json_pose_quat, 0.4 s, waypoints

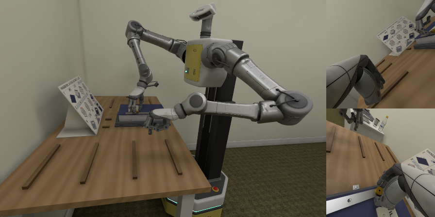R 479 20 845, 0 -1 -100, 76 65 0, 33, tips 14 26 134, 25 75 135, 7 75 135, -11 44 71. L 469 366 863, 35 -13 -93, -87 32 -38, 0, tips 22 -47 87, 19 -52 134, 6 -47 80, -11 -43 72. Base. Camera 619 976 1180, -29 -90 -31, -95 29 6
{"right": {"position": [0.479, 0.020, 0.845], "rotation": [0.002, 0.417, 0.909, -0.002], "gripper": 0.033, "thumb": [0.014, 0.026, 0.134], "index": [0.025, 0.075, 0.135], "middle": [0.007, 0.075, 0.135], "ring": [-0.011, 0.044, 0.071]}, "left": {"position": [0.469, 0.366, 0.863], "rotation": [0.110, -0.559, 0.806, -0.157], "gripper": 0.000, "thumb": [0.022, -0.047, 0.087], "index": [0.019, -0.052, 0.134], "middle": [0.006, -0.047, 0.080], "ring": [-0.011, -0.043, 0.072]}, "base": [0.000, 0.000, 0.000]}

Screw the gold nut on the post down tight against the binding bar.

{"right": {"position": [0.479, 0.020, 0.846], "rotation": [0.000, 0.420, 0.907, -0.001], "gripper": 0.030, "thumb": [0.015, 0.029, 0.134], "index": [0.025, 0.073, 0.135], "middle": [0.007, 0.072, 0.135], "ring": [-0.011, 0.043, 0.070]}, "left": {"position": [0.469, 0.365, 0.863], "rotation": [0.110, -0.559, 0.807, -0.156], "thumb": [0.022, -0.048, 0.086], "middle": [0.006, -0.046, 0.081], "ring": [-0.011, -0.043, 0.071]}}
